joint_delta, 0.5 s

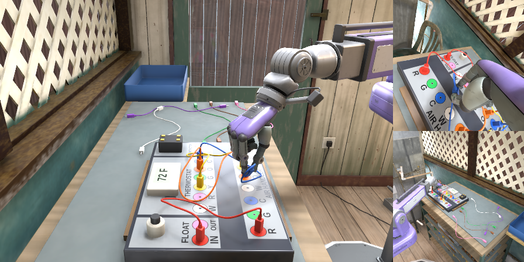R joints -27 90 54 4 -53 2, 612 324 128, -4 8 -100, 90 44 0, 0, tips 14 39 122, 16 63 122, 7 33 74, -8 29 67, -17 31 59. Torso joints 686. Base. Camera 738 908 467, -2 -92 -40, -100 2 0

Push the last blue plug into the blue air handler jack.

R457498498321491817501t501509497i500492498m500500499r499500498l501500500 B500500500
